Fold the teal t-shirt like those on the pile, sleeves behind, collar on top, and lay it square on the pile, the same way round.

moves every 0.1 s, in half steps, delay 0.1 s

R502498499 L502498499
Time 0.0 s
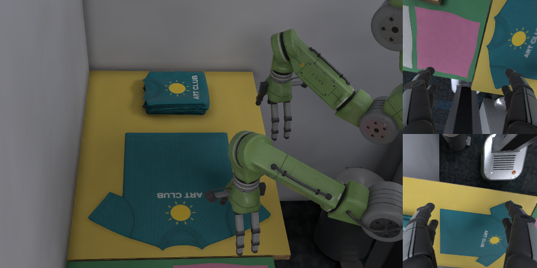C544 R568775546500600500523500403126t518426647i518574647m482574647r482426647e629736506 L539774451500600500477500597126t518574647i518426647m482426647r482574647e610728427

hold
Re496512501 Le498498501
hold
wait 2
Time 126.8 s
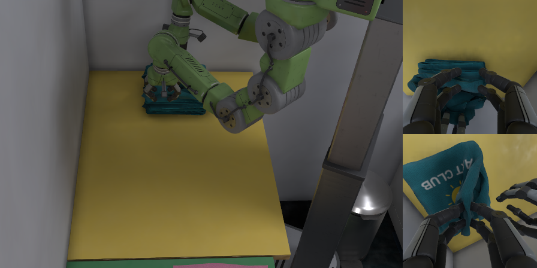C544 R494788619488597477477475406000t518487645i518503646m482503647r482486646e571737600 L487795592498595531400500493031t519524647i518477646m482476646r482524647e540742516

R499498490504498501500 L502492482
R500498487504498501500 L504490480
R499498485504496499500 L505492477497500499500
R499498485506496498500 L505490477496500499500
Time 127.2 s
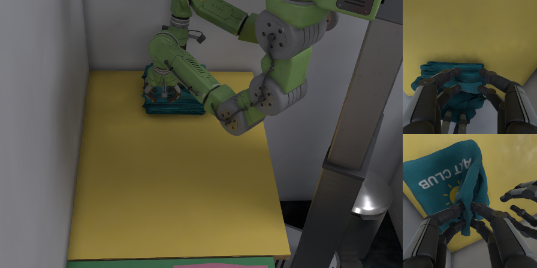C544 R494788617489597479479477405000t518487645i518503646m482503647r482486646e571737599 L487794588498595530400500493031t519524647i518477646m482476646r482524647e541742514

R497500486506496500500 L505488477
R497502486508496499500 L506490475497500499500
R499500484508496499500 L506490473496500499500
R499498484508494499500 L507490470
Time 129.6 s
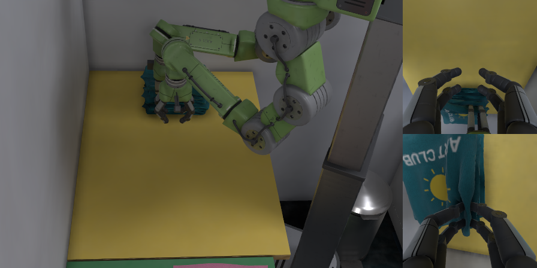C544 R487799602498598521505521402000t518487646i518503646m482502647r482486647e566737588 L497784555499599515400500493031t519524647i518477646m482476646r482524647e555742498

R499510498504498499500 L504500494
R499508498504498501500 L504500494
hold
hold
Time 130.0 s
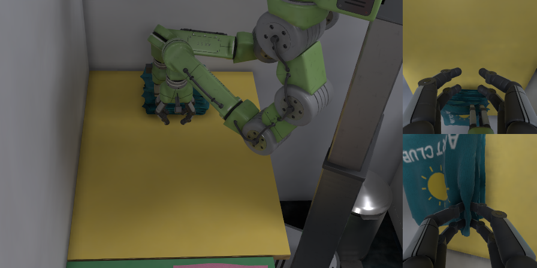C544 R486801601499597524507524403000t518487646i518503646m482502647r482486647e565737587 L498784554499599514400500493031t519524647i518477646m482476646r482524647e556742498

hold
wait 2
R503500501 L501498502
hold
L503500501
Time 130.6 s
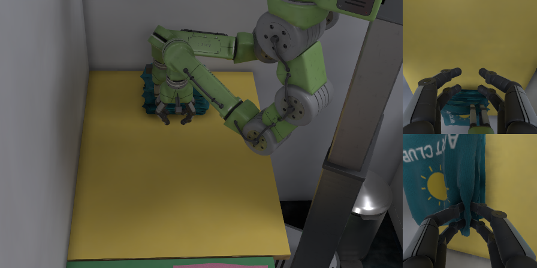C544 R487801601498597524507524403000t518487646i518503646m482502647r482486647e565737587 L498784554499599514400500493031t519524647i518477646m482476646r482524647e556742498

hold
hold
R501500497502500499500 L502498499
R501500496
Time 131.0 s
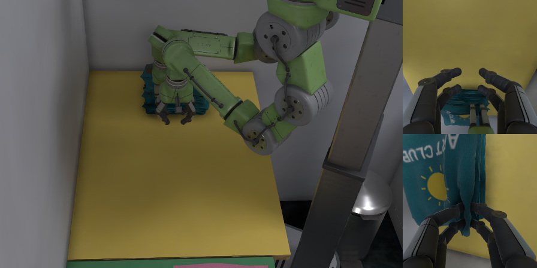C544 R487801601498597524507524403000t518487646i518503646m482502647r482486647e565737587 L498784554499599514400500493031t519524647i518477646m482476646r482524647e556742498

R502500493504500501500
R501500491
R501500491504500501500
R502500493504500501500
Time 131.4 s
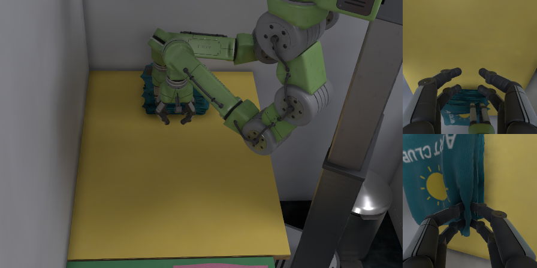C544 R486801600498596526507526404000t518487646i518503646m482502647r482486647e565737586 L498784554499599514400500493031t519524647i518477646m482476646r482524647e556742498

R504500492
R502500493502500499500
hold
hold
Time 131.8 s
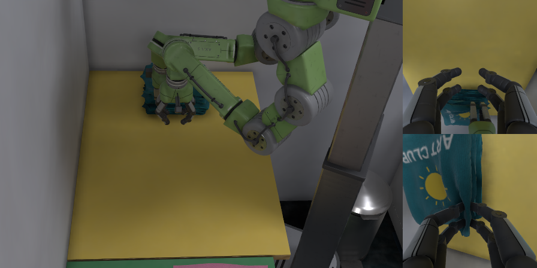C544 R486801598499596529506529404000t518487646i518503646m482502647r482486647e564737585 L498784554499599514400500493031t519524647i518477646m482476646r482524647e556742498

hold
hold
R504498499
Rt500528484i500463470m500459467r500543471
Rt500517491i500478484m500475482r500529483
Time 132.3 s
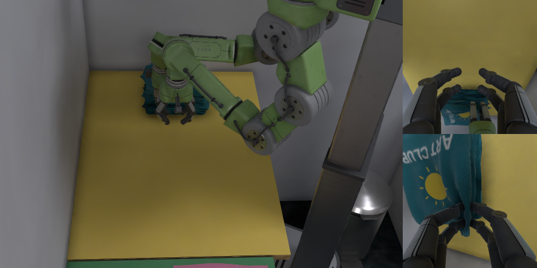C544 R487801598499596529507529404000t518487646i518503646m482502647r482486647e564737585 L498784554499599514400500493031t519524647i518477646m482476646r482524647e556742498

Rt500499498i500506497m500505496r500504496
R501498497t500488501i500522501m500522500r500489500
Rt500485502i500524502m500524500r500485501
R501498496498498501500t500487502i500521502m500522501r500485502
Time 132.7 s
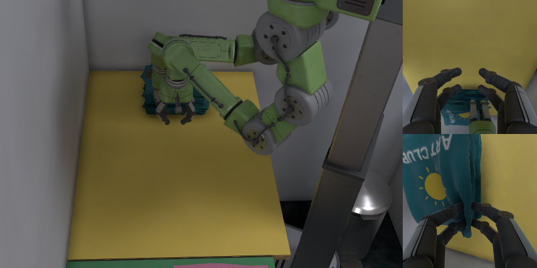C544 R487801598499596529507529404018t518480645i518514645m482514646r482483645e564737585 L498784554499599514400500493031t519524647i518477646m482476646r482524647e556742498

R502498495496500501500t500496501i500508501m500509501r500494501
R503496497496500501500i500501500m500501500r500499500
R502496495496500499500t500502500i500497500m500497500r500504500
R502496493t500507498i500489498m500490498r500511497
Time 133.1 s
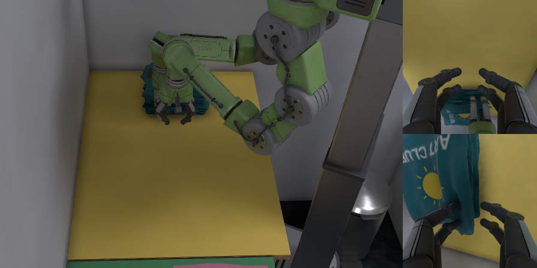C544 R487801597498596527507527404038t518473647i518527647m482527646r482473647e565737585 L498784554499599514400500493031t519524647i518477646m482476646r482524647e556742498

R502494493496500499500t500510497i500485496m500486497r500515496
R503492490494500500500t500507498i500490497m500490498r500510497
R502490489491500499500t500503500i500497500m500497500r500503500
R503488490489500499500i500502502m500501501r500499502
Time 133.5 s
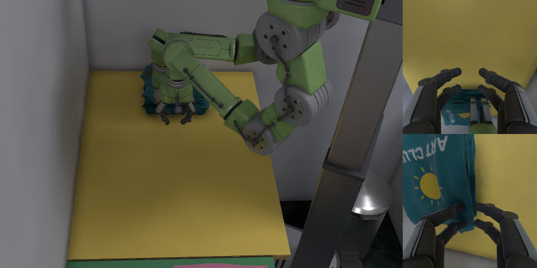C544 R487800595499597523507523403016t518482644i518514643m482515644r482487643e565737585 L498784554499599514400500493031t519524647i518477646m482476646r482524647e556742498

R504488492489500499500m500502501r500498502
R504486494489500499500t500494502i500509502m500508502r500490502
R504484499492500501500t500492501i500510501m500510501r500489501
R506480500492502501500i500508501m500508501r500491501
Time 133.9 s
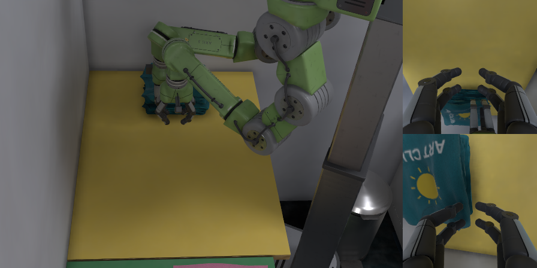C544 R487797593499599514507514401029t518477646i518522646m482522646r482479646e565737586 L498784554499599514400500493031t519524647i518477646m482476646r482524647e556742498

R507478502491504499500t500497500
R508474504491504499500
R510472505491504499500
R510468505491506499500
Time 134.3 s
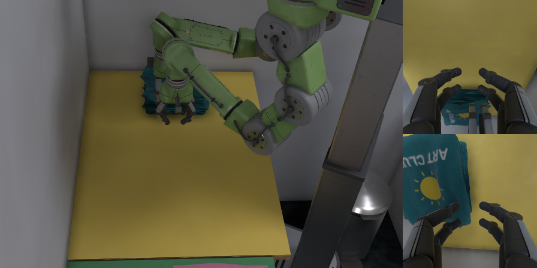C544 R488792594500600508505508400035t518474646i518525647m482526646r482475647e566736587 L498784554499599514400500493031t519524647i518477646m482476646r482524647e556742498

R510466505491508499500
R513464506492508501500
R513468506492506501500
R508480504
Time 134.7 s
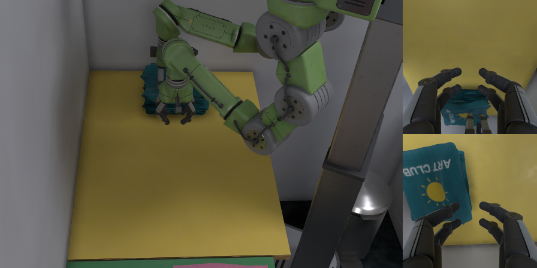C544 R491785595500600502499502400035t518474646i518526647m482526646r482475647e567735589 L498784554499599514400500493031t519524647i518477646m482476646r482524647e556742498

hold
R500498500499500498500
hold
hold
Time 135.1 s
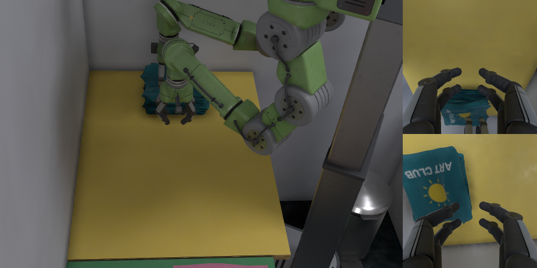C544 R491783595500600500499500400035t518474646i518526647m482526646r482475647e567734589 L498784554499599514400500493031t519524647i518477646m482476646r482524647e556742498

R508496504500502500500t500496500i500505500m500504500r500495500 L503496497t500504500i500496500m500497500r500504500
R511492509t500490500i500510500m500510500r500490500 L504492494t500510500i500490500m500491500r500509500
R513488513501502502500t500485500i500515500m500515500r500485500 L506490492498502501500t500514500i500485500m500486500r500514500
R513486514500502500500t500483500i500517500m500517500r500483500 L506490492t500516500i500483500m500483500r500517500
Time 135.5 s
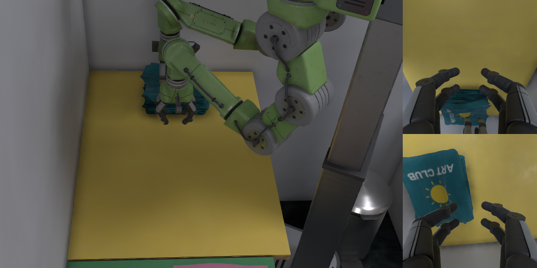C544 R492782597500600500498500400049t518467646i518532647m482532646r482468647e567734590 L498783553499599513400500493044t519530647i518471647m482470647r482529647e556742498

R514486516500504500500t500483500i500518500m500518500r500482500 L504490492498500501500t500517500i500482500m500482500r500519500
R514486516500504500500t500483500i500518500m500519500r500481500 L504490492498500501500t500518500i500482500m500482500r500519500
R517486518500504500500t500483500i500519500m500519500r500481500 L505490490t500518500i500481500m500482500r500519500
R517486519t500485501i500519500m500518500r500482500e510488505 L505488490497502499500t500516500i500481500m500482500r500518500e501500497
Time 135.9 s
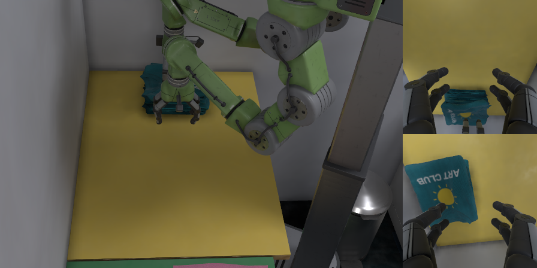C544 R495779600500600500495500400092t518445647i518554647m482554647r482446647e569733591 L499781551499599512400500494088t519552647i518449647m482449647r482551647e557741497

R517484519502504499500t500484500i500517500m500517500r500483500 L505486490t500515500i500482500m500482500r500518500
R520484521i500511499r500489499 L505488490496500501500t500511500i500486499m500486499r500514499
R522486522500504500500t500494499 L507490489496502501500t500508500
R522484522500506500500 L507488489497502499500t500505499m500497500
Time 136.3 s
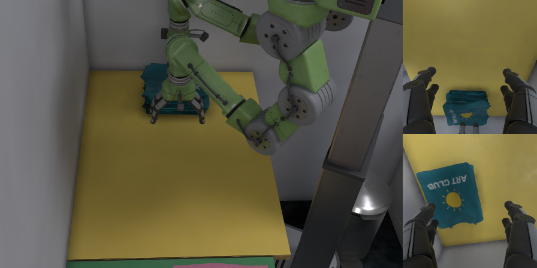C544 R499776605500600500492500400126t518427647i518573647m482574647r482427647e572732591 L500779549499599510400499495126t519571647i518427646m482428647r482573647e557741497

R522486522500506500500 L506488487497502499500t500502499
R522486522500504500500 L506488487496502499500
R522486522500504500500 L504488488
R522488522499506498500 L505490490498500501500
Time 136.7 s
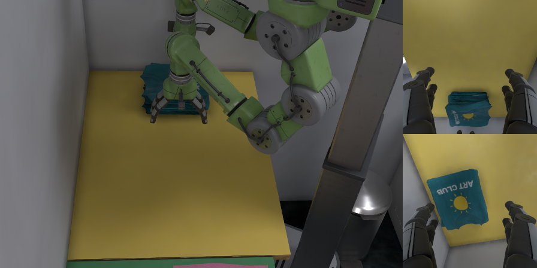C544 R503773610500600500488500401126t518426646i518574646m482574647r482426646e575731592 L501776547500600508400500496126t519574646i518426646m482426647r482574646e558739496

R522490522499506498500 L507490489496502501500
R522490522502506499500 L507490489
R525490523502506499500 L506492487497502499500
R524490521500506500500 L504492488497502499500
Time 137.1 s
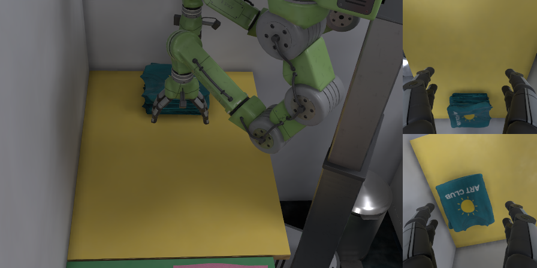C544 R508771615500600500484500401126t518426646i518574646m482574647r482426646e578730593 L502774544499600506400500497126t519574646i518426646m482426647r482574646e559738496

R524490521500504500500 L507492489496502499500
R524490521500504500500 L506492492
R524492521500506500500 L505492490498502501500
R524494519502506499500 L505492490498502501500
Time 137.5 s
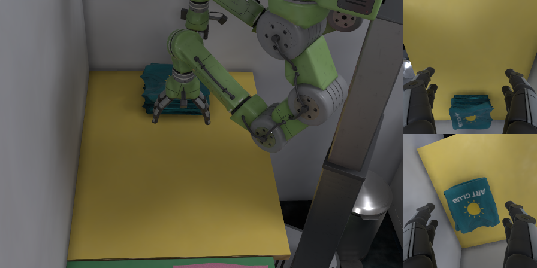C544 R513769620500600500480500402126t518426646i518574646m482574647r482426646e581729593 L502773542500600504400500499126t519574646i518426646m482426647r482574646e560736495

R521494518502504499500 L505494490498502501500
R520494516500504500500 L506494492497502499500
R520494516500504500500 L506494492497502499500
R520496514500504500500 L506496492496502501500
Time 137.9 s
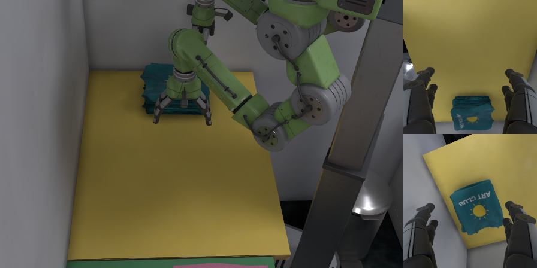C544 R517768624500600500477500403126t518426646i518574646m482574647r482426646e584728593 L503771540500600502400500500126t519574646i518426646m482426647r482574646e560735494

R520496514500504500500 L504496492
R517496513500504500500 L504494494498502501500
R517496511502504499500 L504496494
R513496508 L504498494
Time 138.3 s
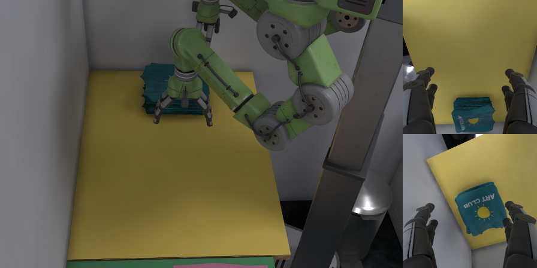C544 R521767628500600500474500404126t518426646i518574646m482574647r482426646e586728593 L504770539500600500400500502126t519574646i518426646m482426647r482574646e561733494

R508498504500502500500e506484498 Le506466494
R504500501e502486499 Le504466494
Le505466496
Le504466494
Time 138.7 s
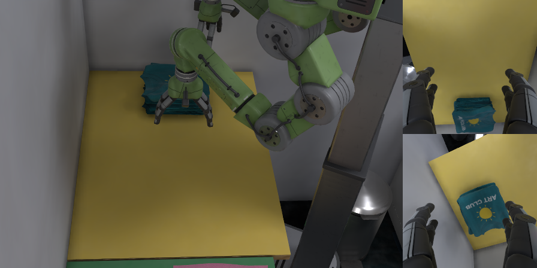C544 R522767629500600500472500404126t518426646i518574646m482574647r482426646e587726593 L504770538500600500400500502126t519574646i518426646m482426647r482574646e562733493

hold
hold
hold
hold
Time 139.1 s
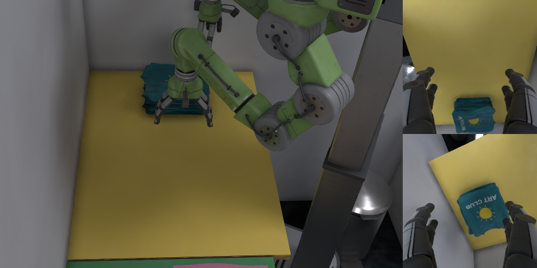C544 R522767629500600500472500404126t518426646i518574646m482574647r482426646e587726593 L504770538500600500400500502126t519574646i518426646m482426647r482574646e562733493

hold
hold
hold
hold
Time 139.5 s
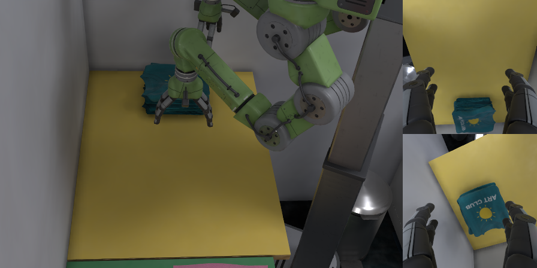C544 R522767629500600500472500404126t518426646i518574646m482574647r482426646e587726593 L504770538500600500400500502126t519574646i518426646m482426647r482574646e562733493

done
